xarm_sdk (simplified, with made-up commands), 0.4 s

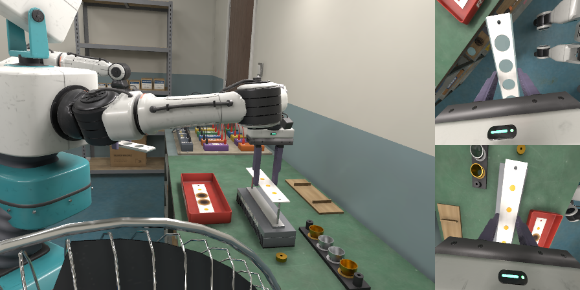R 471 -460 132, 0 1 -100, -61 80 1, 47. L 453 88 160, 0 0 -100, -100 0 0, 55. Base. Camera -418 -729 483, 87 42 -26, 45 -89 5
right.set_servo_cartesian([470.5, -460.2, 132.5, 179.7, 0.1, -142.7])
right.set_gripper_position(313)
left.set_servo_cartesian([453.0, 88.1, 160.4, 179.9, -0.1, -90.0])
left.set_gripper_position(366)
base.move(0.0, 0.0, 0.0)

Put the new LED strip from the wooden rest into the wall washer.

right.set_servo_cartesian([470.4, -461.0, 109.0, 179.7, 0.1, -142.7])
right.set_gripper_position(274)
left.set_servo_cartesian([452.9, 88.1, 161.0, 180.0, -0.1, -90.0])
left.set_gripper_position(327)
base.move(0.1, 0.0, 0.0)
